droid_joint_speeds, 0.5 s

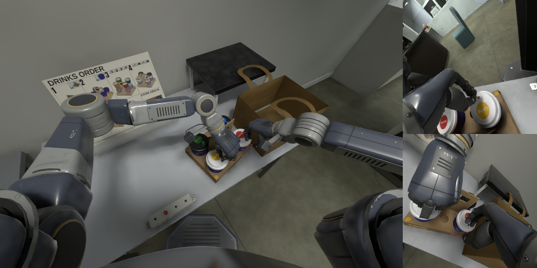R joints 72 89 -110 121 58 -40 34, 418 -200 201, 0 0 -100, 88 48 0, 24, tips 15 27 124, 24 66 126, 6 66 125, -10 40 66, -22 39 60. L joints 11 76 -95 81 109 -64 -66, 363 -86 176, 2 0 -100, 61 79 2, 1, tips 15 -36 124, 24 -50 126, 6 -55 125, -10 -43 56, -22 -41 51. Torso joints 671. Base. Head 0 56. Camera 105 -2 720, 56 0 -83, 0 -100 0

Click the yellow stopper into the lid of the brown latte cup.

[-0.01, 0.00, 0.00, -0.01, 0.01, 0.00, -0.01, 0.75, 0.000, 0.000, 0.000, 0.000, 0.000, 0.000, 0.000, 0.000, 0.000, 0.000, 0.000, 0.000, 0.000, 0.000, 0.000, -0.03, -0.14, -0.09, -0.12, -0.05, 0.09, -0.13, 1.00, 0.000, 0.000, 0.000, 0.000, 0.000, 0.000, 0.000, 0.000, 0.000, 0.000, 0.000, 0.000, 0.000, 0.000, 0.000, -0.001, 0.000, 0.000, 0.000, 0.00, 0.00]
